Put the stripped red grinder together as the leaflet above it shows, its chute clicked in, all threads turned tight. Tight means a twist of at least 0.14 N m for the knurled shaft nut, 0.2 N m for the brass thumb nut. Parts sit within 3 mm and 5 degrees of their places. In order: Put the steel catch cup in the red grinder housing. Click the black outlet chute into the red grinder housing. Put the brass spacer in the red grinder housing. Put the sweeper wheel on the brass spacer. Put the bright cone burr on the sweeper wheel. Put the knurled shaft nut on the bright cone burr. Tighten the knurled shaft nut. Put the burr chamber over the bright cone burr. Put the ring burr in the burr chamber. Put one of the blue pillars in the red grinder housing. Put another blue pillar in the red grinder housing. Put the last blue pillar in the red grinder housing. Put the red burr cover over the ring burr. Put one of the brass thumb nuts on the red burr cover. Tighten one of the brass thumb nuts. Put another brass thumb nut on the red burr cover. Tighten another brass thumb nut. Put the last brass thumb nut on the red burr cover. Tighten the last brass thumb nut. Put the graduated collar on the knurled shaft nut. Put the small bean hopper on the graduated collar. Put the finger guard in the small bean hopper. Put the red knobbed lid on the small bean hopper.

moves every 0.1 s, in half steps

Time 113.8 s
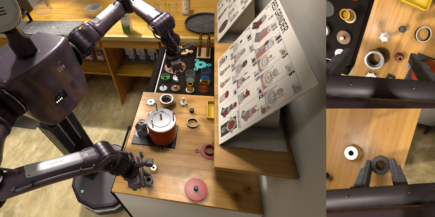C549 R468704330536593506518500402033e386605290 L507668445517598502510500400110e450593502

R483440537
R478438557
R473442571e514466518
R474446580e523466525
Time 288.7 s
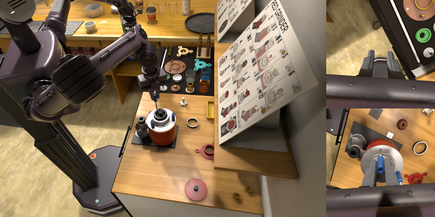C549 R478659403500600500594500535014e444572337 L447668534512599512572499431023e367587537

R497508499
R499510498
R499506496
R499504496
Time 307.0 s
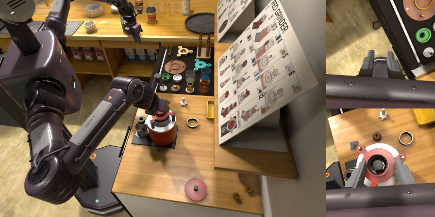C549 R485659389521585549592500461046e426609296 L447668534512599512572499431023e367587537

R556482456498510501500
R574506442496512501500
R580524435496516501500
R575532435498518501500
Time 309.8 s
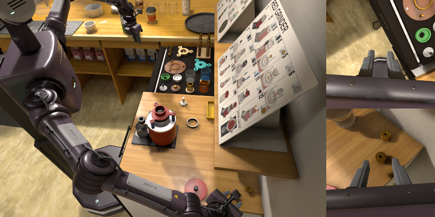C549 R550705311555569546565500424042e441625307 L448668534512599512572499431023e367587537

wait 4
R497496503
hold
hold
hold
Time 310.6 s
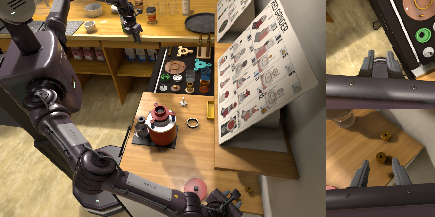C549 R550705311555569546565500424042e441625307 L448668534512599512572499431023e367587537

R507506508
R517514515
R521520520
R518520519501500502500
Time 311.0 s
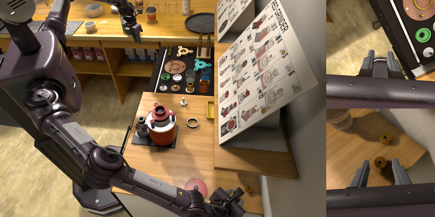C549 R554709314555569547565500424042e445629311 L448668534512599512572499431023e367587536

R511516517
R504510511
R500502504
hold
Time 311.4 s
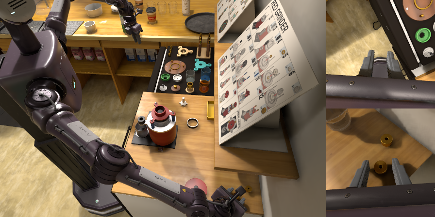C549 R556712315554570547565501424042e448633316 L448668534512599512572499431023e367587537

hold
R496496501500500500460
R497496503500500500460
R497496503500500500460
R496496501499500498462
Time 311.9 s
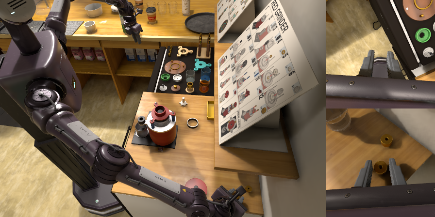C549 R556711315554570547565501424024e448633316 L448668534512599512572499431023e367587537

hold
hold
hold
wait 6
R494496502
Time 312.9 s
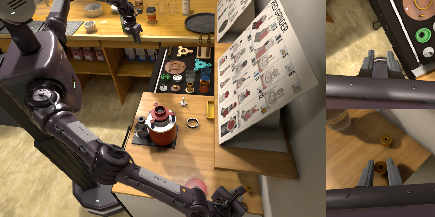C549 R556711315555569547565500424024e448633316 L448668534512599512572499431023e367587537

hold
hold
hold
R497478503
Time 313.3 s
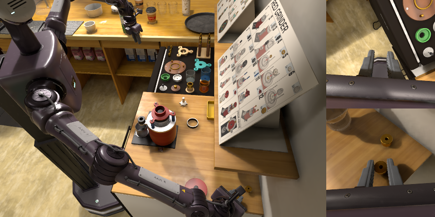C549 R556711315555569547565500424024e448633315 L448668534512599512572499431023e367587537

R496464506500502500500
R486464523500508500500
R475472545500514500500
R467480563500520500500
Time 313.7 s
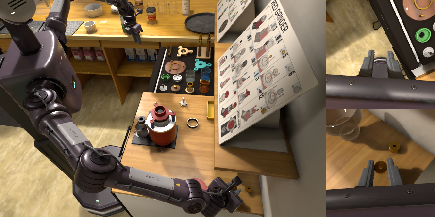C549 R553705322559569542558500419024e442624307 L448668534512599512572499431023e367587537

R459490579501524502500
R452490590501522502500
R449482592500512500500
R445470587500498500500
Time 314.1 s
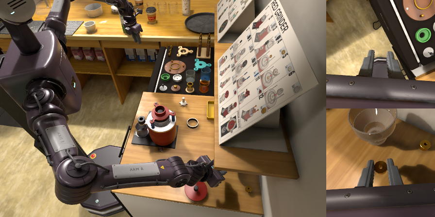C549 R543702341563570534548500412024e433620299 L448668534512599512572499431023e367587536

R441458582500486500500
R441448578500476500500
R442446571500468500500
R444444564502464499500
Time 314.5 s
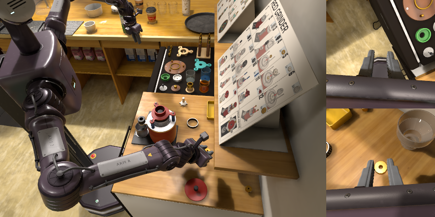C549 R530691357556569545563500422023e426618295 L447668534512599512572499431023e367587537

R447444556503464501500
R449444551501462502500
R450444548500462500500
R452444545500462500500
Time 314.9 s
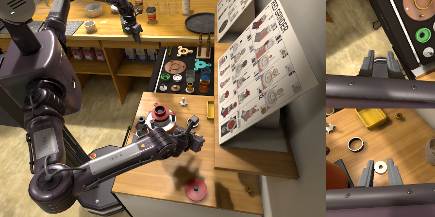C549 R519679368541569559582500443023e423617294 L448668534512599512572499431023e367587536

R452446545501462502500
R450446546501462502500
R450444546500464500500
R450444546500464500500
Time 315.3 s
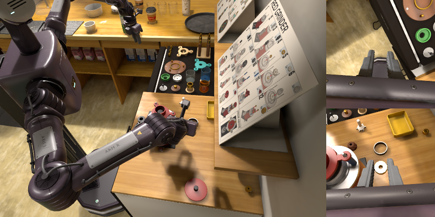C549 R509668378524570568594500467023e424616294 L448668534512599512572499431023e367587536

R450444546502462499500e521474515
R451448544503464501500e524474516
R455454538501468502500
R461470533500472500500
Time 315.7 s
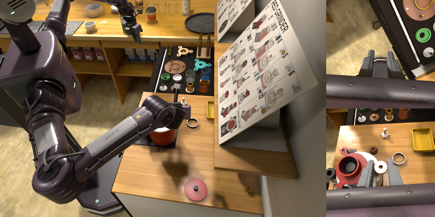C549 R499657387505569572600500492023e428611297 L448668534512599512572499431023e367587536

R471492525500478500500
R480510515500486500500
R491518504
R496516500
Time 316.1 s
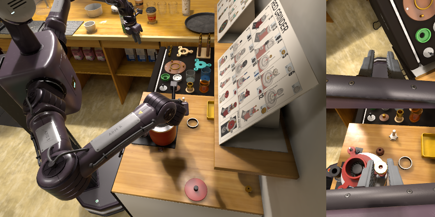C549 R496660390499569572600500501024e431610298 L448668534512599512572499431023e367587536

R497508499
hold
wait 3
R499500498
hold
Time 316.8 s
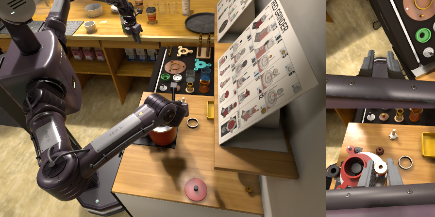C549 R496661390499569572600500501023e431611298 L448668534512599512572499431023e367587536

hold
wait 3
R497500499
hold
R497502499
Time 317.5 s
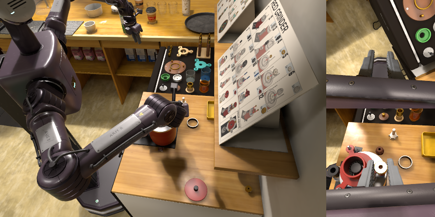C549 R496661389499569572600500501023e431611298 L448668534512599512572499431023e367587536

R497506499
R496508500
R496506500
R497506499
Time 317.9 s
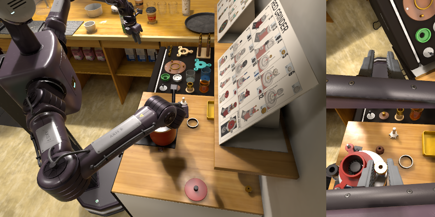C549 R496663389499569572600500501023e430611298 L448668534512599512572499431023e367587536

R498504501
R498504501
R497504499
R497504499
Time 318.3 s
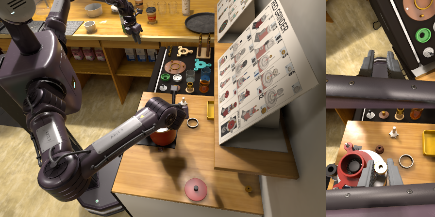C549 R496664389499569572600500501023e431611298 L448668534512599512572499431023e367587536

R497504499
R497504499
hold
R497502499
hold
hold
R497498499
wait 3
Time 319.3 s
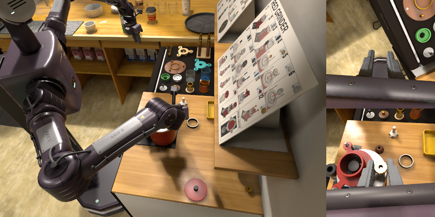C549 R496665390499569572600500501024e431612298 L448668534512599512572499431023e367587536

R497498499500500500510
hold
hold
hold
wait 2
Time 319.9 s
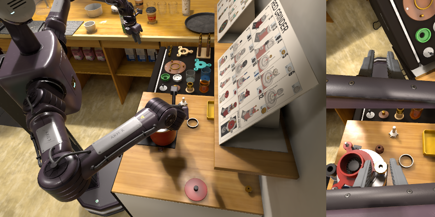C549 R496665389499569572600500501034e431612298 L448668534512599512572499431023e367587536

hold
hold
R498502501496500500500
R497504499487500499500
R496502500478500498500
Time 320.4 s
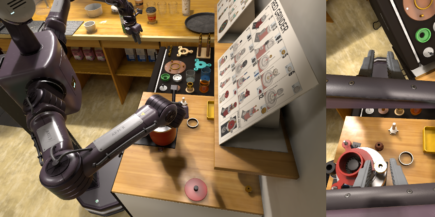C549 R496665389500574567600500501034e432611299 L448668534512599512572499431023e367587536

R496500500470500499500
R497500497466500501500
R499500496465500499500
R497502497463500500500
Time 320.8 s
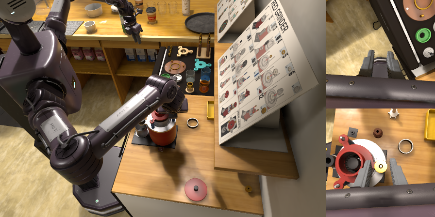C549 R496666389500589547600500501034e438605305 L448668534512599512572499431023e367587536

R496502495463500500500
R497502497463500500500e536450557
R497500497465500499500e530440563
R499500496467500498500e526444565
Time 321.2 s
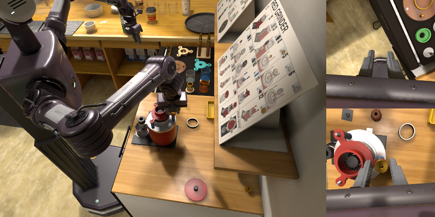C549 R496666388500598521600500501034e445594316 L448668534512599512572499431023e367587536

R499500496470500499500e522450565
R497500499474500500500e516454560
R497500497480500499500e511462554
R499500496487500499500
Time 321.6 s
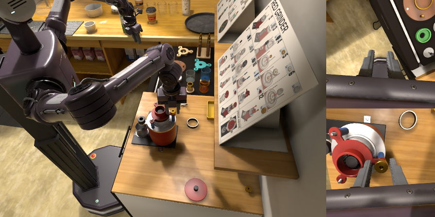C549 R496667388500600503600500501034e448584328 L448668534512599512572499431023e367587537

R499500496491500499500
hold
hold
R497500499500500500500
hold
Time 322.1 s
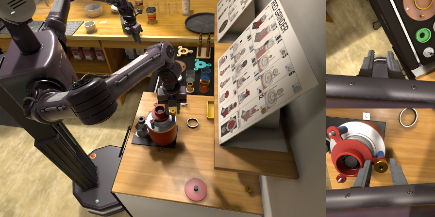C549 R496667388500600500600500501034e449583331 L448668534512599512572499431023e367587537

R497498499
hold
R499498496
R499498496
R499498496498500501466
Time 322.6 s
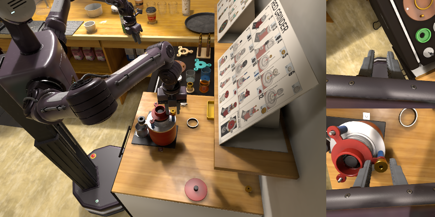C549 R496667388500600500600500501034e449583331 L448668534512599512572499431023e367587537

hold
hold
hold
hold
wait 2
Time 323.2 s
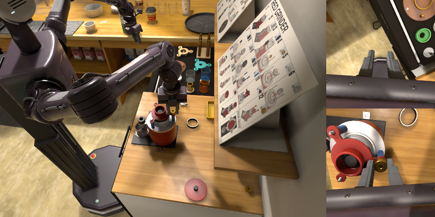C549 R496667388500600499600500501023e449583331 L448668534512599512572499431023e367587537

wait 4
R497500497
hold
hold
R497500497500544500500e500496506
R497500497502590499500e500496506
R497500497499606498500
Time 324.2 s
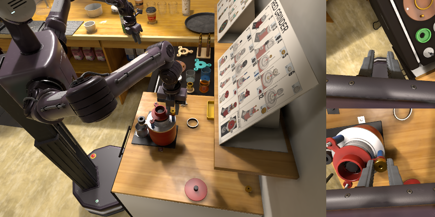C549 R496667388500600500595500468023e449582331 L448668534512599512572499431023e367587537

R497500497499606498500e503498507
R497500497500606500500
R497500497500606500500e504504505
R497500497499606498500e501496508
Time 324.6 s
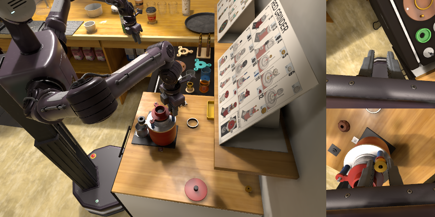C549 R496667388500600500543500410023e449583331 L448668534512599512572499431023e367587537

R497500497499606498500
R497500497500606500500e504504505
R497500497500606500500e502496510
R497500497500606500500
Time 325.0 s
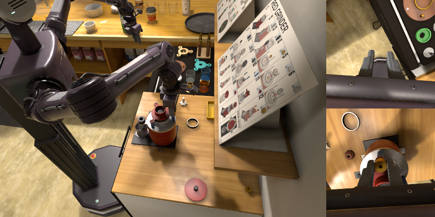C549 R496667388500600500465500406023e449582331 L448668534512599512572499431023e366587537

R497500497500606500500e503500507
R497500497500606500500e502496510
R497500497500606500500
R497500497500606500500e503498507
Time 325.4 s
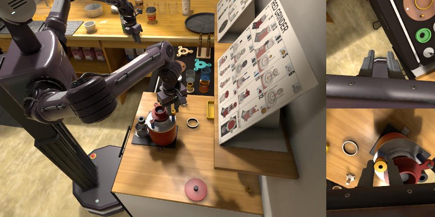C549 R496667388500600500408500461023e449583331 L448668534512599512572499431023e366587537

R497500497500606500500
R497500497500606500500e506506504
R497500497500606500500e503498507
R497500497500606500500e503498507
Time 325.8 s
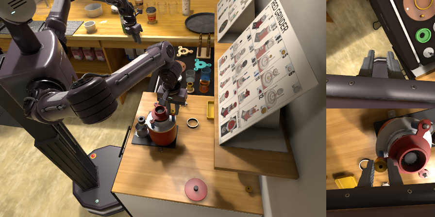C549 R496667388500600500408500539023e449583331 L448668534512599512572499431023e367587537

R497500497500606500500e504504505
R497500497500606500500e500498506
R497500497500606500510
R497500497499606498509e508510503
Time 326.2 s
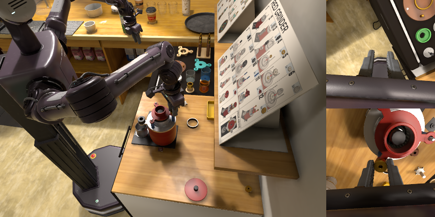C549 R496667388500600500464500593023e449583331 L448668534512599512572499431023e366588537

R495500498500600500500
R495500498500562500500
hold
R499498498
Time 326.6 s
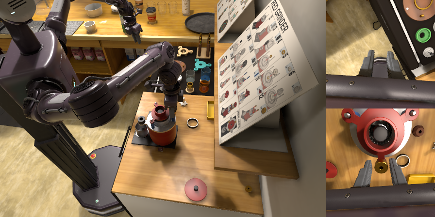C549 R496667387500600500511500599032e450585330 L447668534512599512572499431023e367587537

R499498498500500500500
hold
hold
R497498499500454500500
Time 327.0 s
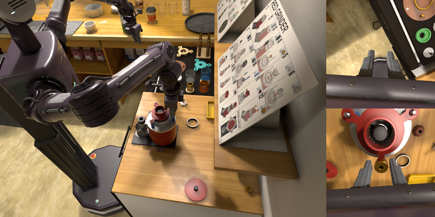C549 R496667387500600500511500599032e450585330 L448668534512599512572499431023e367587537

R497498499500408500500e498486512
R497500499500392500500
R497500499500390500500e494482513
R499498498500390500500
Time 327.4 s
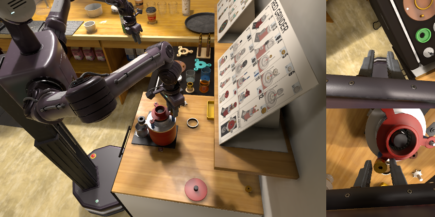C549 R496667388500600500440500580032e448582332 L447668534512599512572499431023e367587537

R499498498500390500500
R497500497500390500500e495482515
R497500497500390500500
R497498499500390500500
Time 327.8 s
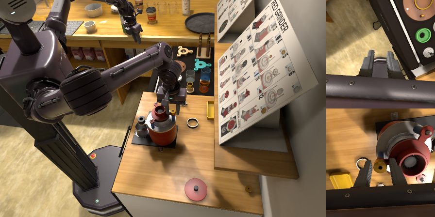C549 R496667387500600500400500509032e447578333 L448668534512599512572499431023e367587537

R497498499500390500500e503498507
R499498498500392500500
R499500498500392500500e504502505
R497498499500390500500
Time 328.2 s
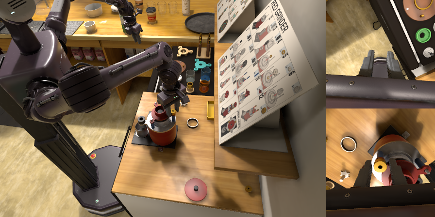C549 R496667388500600500426500432032e446577334 L448668534512599512572499431023e367587537

R497500497500390500500e506506504
R497498497500390500500
R499500496500390500500e506504504
R499498498500390500500
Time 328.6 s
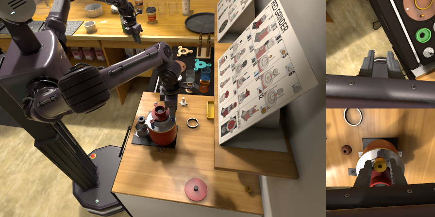C549 R496667387500600500501500400032e446577334 L448668534512599512572499431023e367587537

R497500499500392500500e506506504
R497498499500392500500
R497500497500390500500e505502507
R499498498500390500500
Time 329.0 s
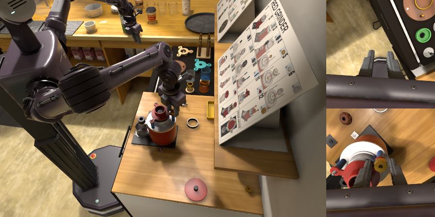C549 R496667387500600500574499433032e446577334 L448668534512599512572499431023e367587537

R497500499501390502500e503500507
R497498499500390500500e506506504
R497498497500390500500
R499498496500390500500e504504505
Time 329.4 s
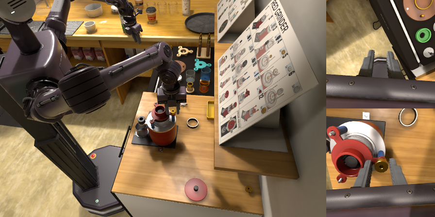C549 R496667387500600500599500510032e446576334 L448668534512599512572499431023e367587537

R499498498500392500468
R497500499500392500500
R497500499500404500500
R497500499500482500500
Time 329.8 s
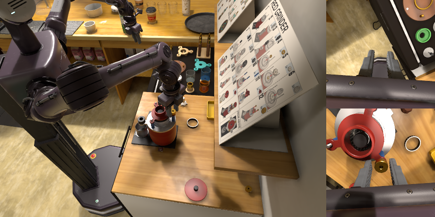C549 R496667387500600500563500578032e445575335 L448668534512599512572499431023e367587537

R497498499500564500500
R497498497500602500500
R497498497500610500500
R497498497500610500500
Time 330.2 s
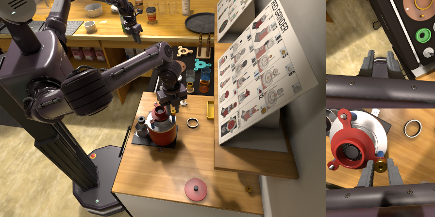C549 R496667388500600500597500525024e447579333 L448668534512599512572499431023e366587537

R496498495500610500500e511514500
R496498495500610500500
R496498495500608500500
R496498495500608500500e507512501
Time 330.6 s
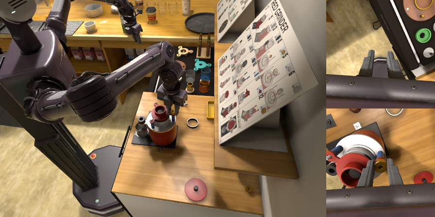C549 R496667388500600499584500446024e449582331 L448668534512599512572499431023e366587537

R496498495500608500500e500498506
R494498496500608500500
R495498498500610500500e502500506
R495498498500610500500e501496508
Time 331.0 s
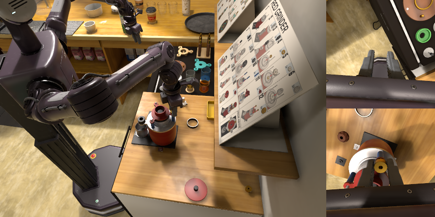C549 R496667388500600500517500401024e449583331 L448668534512599512572499431023e366588537

R495498498499608498500
R495498498499608498500e502498506
R495498498500608500500
R495498498500608500500e506506504
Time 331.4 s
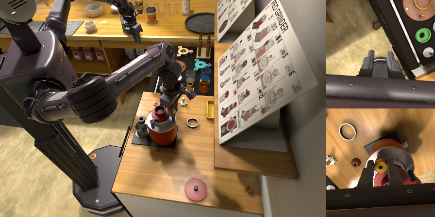C549 R496667387500600499439500420024e449583331 L448668534512599512572499431023e366587537

R495498498500610500500e501496508
R495498498500610500500
R495498498500608500500e504504505
R495498498502608499500e500494506
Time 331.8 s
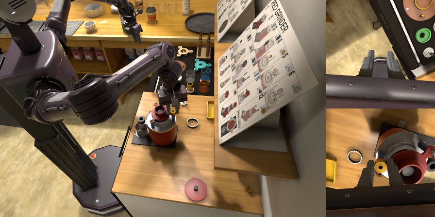C549 R496667387500600499400500491024e449583331 L448668534512599512572499431023e366588537

R495498498500608500500
R496498500500608500500e503500507
R497498499500610500500e501496508
R497498499499610498500
